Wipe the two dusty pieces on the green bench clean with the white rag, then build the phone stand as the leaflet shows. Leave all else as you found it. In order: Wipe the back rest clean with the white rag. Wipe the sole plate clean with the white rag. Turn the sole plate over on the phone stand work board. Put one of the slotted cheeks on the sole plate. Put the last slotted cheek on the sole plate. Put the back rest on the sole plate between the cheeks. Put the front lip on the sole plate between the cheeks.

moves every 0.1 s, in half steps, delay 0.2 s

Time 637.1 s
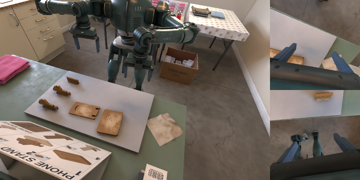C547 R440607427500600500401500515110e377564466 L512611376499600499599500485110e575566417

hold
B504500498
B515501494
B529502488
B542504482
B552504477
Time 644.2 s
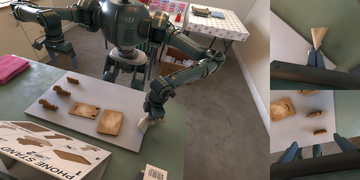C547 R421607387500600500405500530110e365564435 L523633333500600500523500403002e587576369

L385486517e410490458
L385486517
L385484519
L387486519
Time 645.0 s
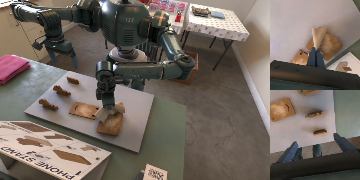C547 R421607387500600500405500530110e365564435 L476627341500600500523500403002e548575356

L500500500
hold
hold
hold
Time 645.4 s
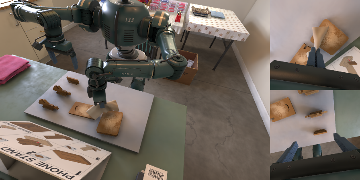C547 R422607387500600500405500530110e365564435 L472626342501600500522500403002e546575356

hold
hold
hold
hold
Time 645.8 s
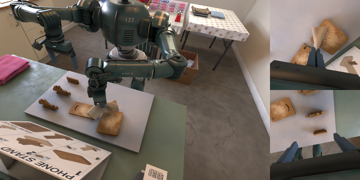C547 R421607387500600500405500530110e365564435 L472626342501600500522500403002e546575356

hold
hold
L474510513e478496500
L448522528
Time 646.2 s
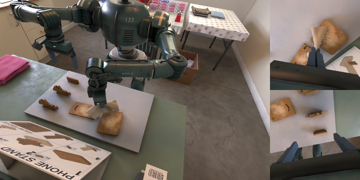C547 R421607387500600500405500530110e365564435 L472626342501600500522500403002e546575356

L435536537500500502500
L440548535
L461558524
L483558512
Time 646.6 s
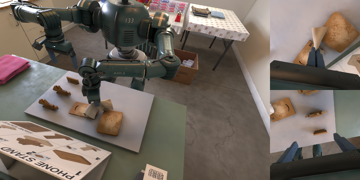C547 R421607387500600500405500530110e365564435 L462632348500600500522500403002e535578357

L496544504
L498522502
L488508501
L475506505
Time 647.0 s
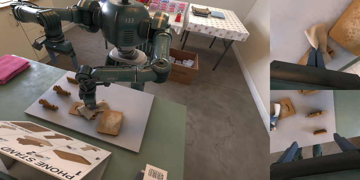C547 R422607387500600500405500530110e365564435 L458642350500600500522500403002e533582358

L452506511
L434506515
L426506516e425498522
L428506514
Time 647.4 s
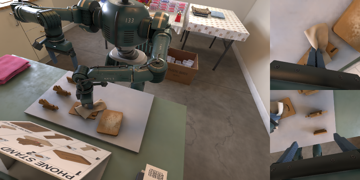C547 R422607387500600500405500530110e365564435 L451642351500600500523500403002e524583360

L446506500
L468506484
L489506473
L509506471
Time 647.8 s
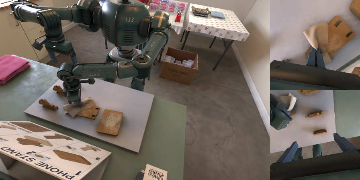C547 R421608387500600500405500530110e365564435 L438642353500600500523500403002e512582364

L541506472
L571506476
L587506480
L585506481e583498477
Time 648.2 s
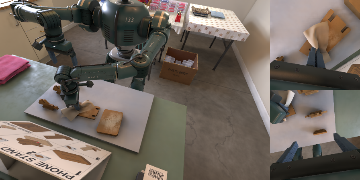C547 R421607387500600500405500530110e365564436 L442642347499600500522500403002e519582361

L559506476500500498500e552496488
L530506469e521498496
L504506468e492500501
L483506472e471498505
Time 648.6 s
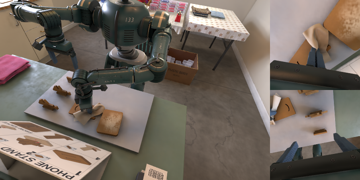C547 R422607387500600500405500530110e365563436 L456642343499600500522500402002e530582358

L455506489
L429506508
L413506518
L413506520
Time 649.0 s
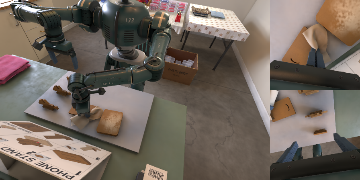C547 R422607387500600500405500530110e365564435 L450642339500600500522500403002e520582361

L444506514
L479506506
hold
hold
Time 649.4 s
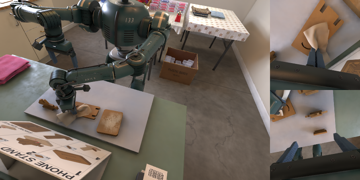C547 R421607387500600500405500530110e365564435 L436642342500600500523500403002e507582366

L500482500
L502458498
L519442492
L542444489e547466475
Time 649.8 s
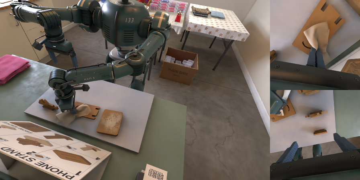C547 R421608387500600500405500530110e365564435 L436639342500600500522500403002e508580366

L569456482
L585470477
L583480479
L566486483
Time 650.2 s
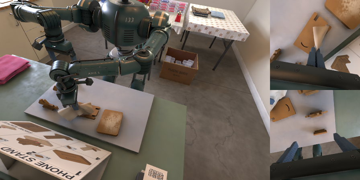C547 R421607387500600500405500530110e365564436 L447629339500600499522499403002e522575360

L535492492
L510498497
hold
L500500500
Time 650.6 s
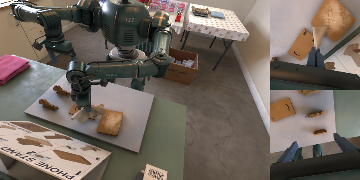C547 R422607387500600500405500530110e365564436 L458626336500600500522500403002e531574357

hold
hold
hold
hold
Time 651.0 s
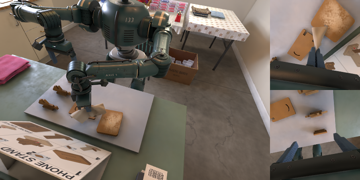C547 R421607387500600500405500530110e365564435 L458626336500600500522500403002e531574357

hold
hold
hold
hold
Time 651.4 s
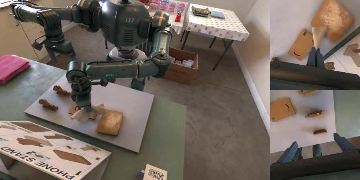C547 R421607387500600500405500530110e365564435 L458626336500600500522500403002e531574358

L529506513
L557514529
L574526537502502500500e583508493
L572538536e577512499
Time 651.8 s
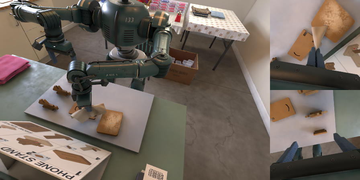C547 R421608387500600500405500530110e365564435 L462627338500600500522500403002e537575357

L549552526
L523558513
L508546503
L500524498
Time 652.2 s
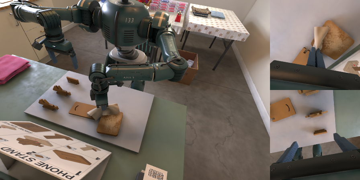C547 R422607387500600500405500530110e365564435 L474636344500600500521500402002e549580357

L498510486
L496508467
L493508439
L489508418
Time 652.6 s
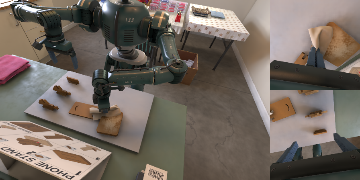C547 R422607387500600500405500530110e365564436 L474640342500600500521501402002e548581357

L486510408
L490510410
L503510434
L520510462
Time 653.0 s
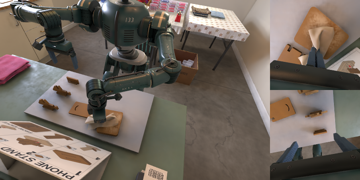C547 R422607387500600500405500530110e365564435 L471640326500600501521501402002e538581357

L532510487
L535510510e537496496
L529510550
L522508587
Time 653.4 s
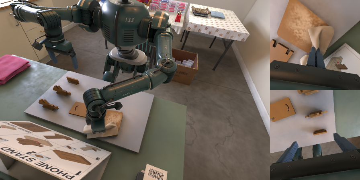C547 R421607387500600500405500530110e365564435 L475640319499600500521501402002e542581357

L520508607
L520508605
L526508571
L530508536
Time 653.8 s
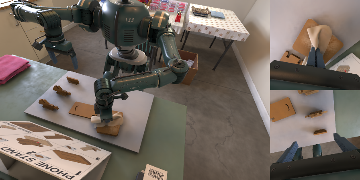C547 R422607387500600500405500530110e365564435 L480640337499600499521499402002e554581357

L532508504e530498505
L530508481e516492502
L514508445
L496508411
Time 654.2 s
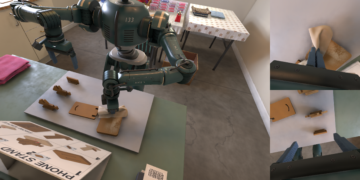C547 R421607387500600500405500530110e365564436 L485640342499600500521500402002e560580358

L486510394
L487510398
L502510426
L519510458
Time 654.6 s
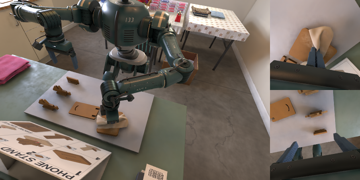C547 R421607387500600500405500530110e365564435 L484640324500600501521501402002e550581357

L532510485
L535510510
L531508550e552498506
L524508589e559496509
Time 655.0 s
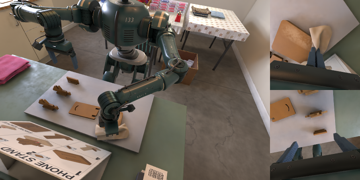C547 R421607387500600500405500530110e365564435 L488640317499600500521500402002e553581357

L520508611
L520508609
L514508570
hold
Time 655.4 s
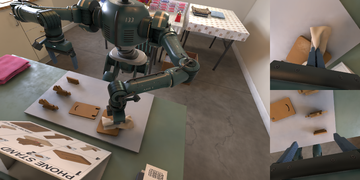C547 R422607387500600500405500530110e365564435 L492640335499600499521499402002e565580360

L501508506
hold
L502504504
L504476502
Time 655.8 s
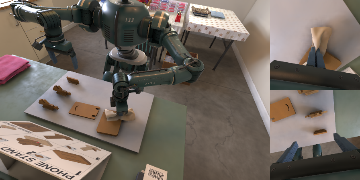C547 R421607387500600500405500530110e365564435 L493640341499600500522500402002e567580360

L512448497
L546444489
L587462482
L613482477500498500500e592482541
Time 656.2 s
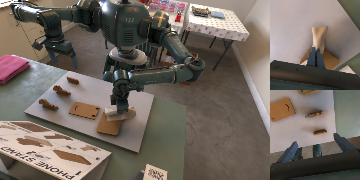C547 R421607387500600500405500530110e365564435 L496633341500600500521500402002e570577361

L624494474
L626500474
L626506474
L626510474502498498500
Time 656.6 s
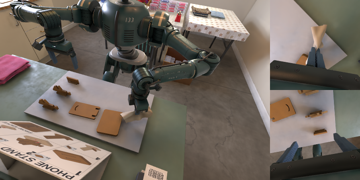C547 R421607387500600500405500530110e365564436 L520630335500600500522500402002e590575371

L622520473
L595540481
L564558487
L531566493
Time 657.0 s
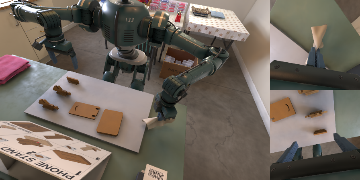C547 R421607387500600500405500530110e365564436 L546633329500600501523501403002e601576381

L508562499e500506500
L500538500e498500498
Le500500500
hold
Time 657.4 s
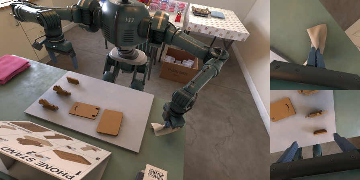C547 R421608387500600500405500530110e365564435 L552646328500600501523501403002e602578382

hold
hold
L500500500500500500528
L500498500
hold
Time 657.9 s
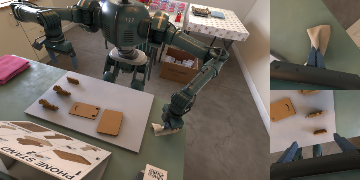C547 R421607387500600500405500530110e365564435 L552646328500600501523501403002e602578382

L500492500
L500470500
L498446500
L498432498498500502500
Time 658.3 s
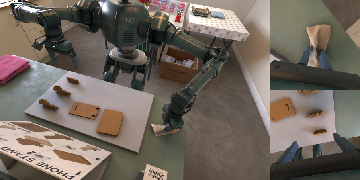C547 R421607387500600500405500530110e365564435 L552645328500600501523501403030e602577383

L496426498498502502500
L488430501500512496500
L473442505503524488500
L457468507502536482500
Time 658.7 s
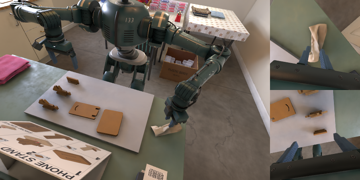C547 R422607387500600500405500530110e365564435 L551630328500600499522499402030e603574383

L449494510502546478500
L447506510501552476500
L445506508497552475500e450494458
L443506508493550475500e450492462
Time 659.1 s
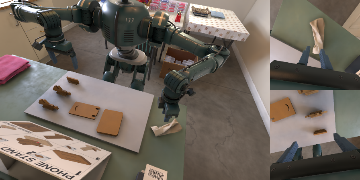C547 R421607387500600500405500530110e365564435 L542625330514599499493500400030e594573374

L443506508493552475500e448494464
L443506506491552477500e449496468
L441504503488550479500
L439504503486550480500
